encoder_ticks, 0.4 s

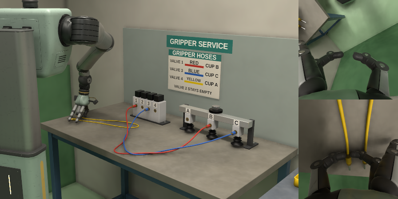R joints 80 -7 -126 57 -52 17 -18, 527 52 0, -11 8 -99, -99 2 11, 7, tips 0 -14 128, 23 101 131, 0 11 131, -23 101 131. L joints 98 88 -98 128 -82 0 64, 382 401 232, 9 -9 -99, -40 91 -12, 21, tips 0 20 129, 23 -101 130, 0 -19 131, -23 -103 129. Torso joints 876. Base. Camera -1258 -938 645, 92 30 -25, 31 -95 0
2959,1963,609,2691,1456,2242,1847,7,0,-14,128,23,101,131,0,11,131,-23,101,131,3158,3048,938,3505,1110,2052,2777,21,0,20,129,23,-101,130,0,-19,131,-23,-103,129,876,0,0,2048

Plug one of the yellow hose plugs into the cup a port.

2955,1961,608,2688,1457,2244,1846,0,0,-8,126,23,100,132,0,-2,124,-23,100,132,3159,3048,939,3505,1109,2052,2777,21,0,20,129,23,-103,129,0,-18,131,-23,-102,129,876,0,0,2048
